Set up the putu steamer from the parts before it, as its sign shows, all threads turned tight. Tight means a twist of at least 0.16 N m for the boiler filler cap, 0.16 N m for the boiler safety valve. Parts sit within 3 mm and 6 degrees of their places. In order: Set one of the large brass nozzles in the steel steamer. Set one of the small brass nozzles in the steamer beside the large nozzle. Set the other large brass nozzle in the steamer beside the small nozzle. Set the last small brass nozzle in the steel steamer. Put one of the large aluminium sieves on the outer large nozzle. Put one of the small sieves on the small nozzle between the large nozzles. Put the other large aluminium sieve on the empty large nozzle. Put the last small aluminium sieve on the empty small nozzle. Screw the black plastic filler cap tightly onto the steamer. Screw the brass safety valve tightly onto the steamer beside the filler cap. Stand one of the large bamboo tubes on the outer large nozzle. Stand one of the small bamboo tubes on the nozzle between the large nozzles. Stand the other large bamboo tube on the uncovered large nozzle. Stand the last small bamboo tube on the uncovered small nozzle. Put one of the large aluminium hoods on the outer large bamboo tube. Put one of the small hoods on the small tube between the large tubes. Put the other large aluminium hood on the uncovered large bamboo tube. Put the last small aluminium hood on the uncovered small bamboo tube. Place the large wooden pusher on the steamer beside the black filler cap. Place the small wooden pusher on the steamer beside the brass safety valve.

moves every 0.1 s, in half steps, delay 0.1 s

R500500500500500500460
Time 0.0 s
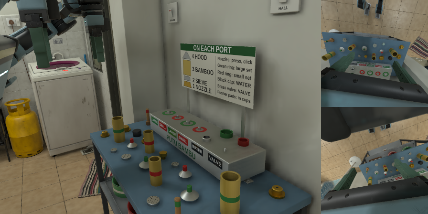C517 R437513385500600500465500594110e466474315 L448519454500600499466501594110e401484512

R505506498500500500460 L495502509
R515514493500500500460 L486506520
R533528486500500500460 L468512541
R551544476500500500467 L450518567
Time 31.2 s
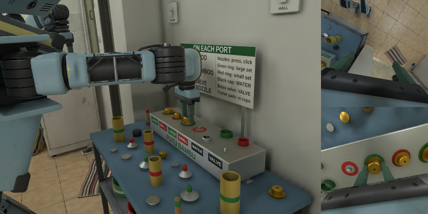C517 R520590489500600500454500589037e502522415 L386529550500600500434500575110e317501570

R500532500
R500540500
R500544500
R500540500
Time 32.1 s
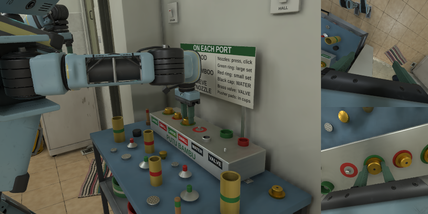C517 R520591489500600501454500589037e502523415 L386530550500600500434500575110e317501570

R500508500
R500502500
hold
hold
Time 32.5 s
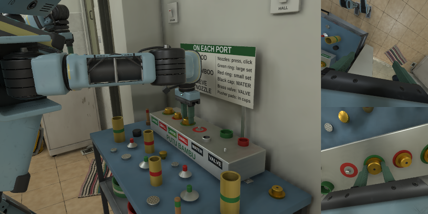C517 R520591489500600500454500589037e502523415 L387529550500600500434500575110e317501570

R500498500
R500494500
hold
hold
hold
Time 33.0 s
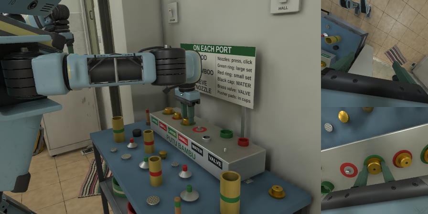C517 R520591489500600500454500589037e502523415 L387529550500600500434500575110e317501570

R500496500498500500514
hold
hold
hold
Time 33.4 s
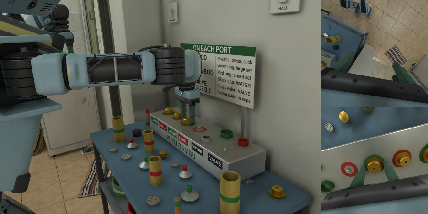C517 R520590489500600500454500589051e502523415 L387529550500600500434500575110e317501570

R500494498
R500478498
R504458486
R507440464500504500500
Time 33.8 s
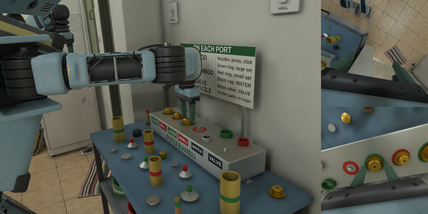C517 R520586488500600500454500589051e502520413 L387529550500600500434500575110e317501570

R514442434500510500500
R523462401500516500500
R529486383500518500488e503488388
R531502377500518500500e497494392
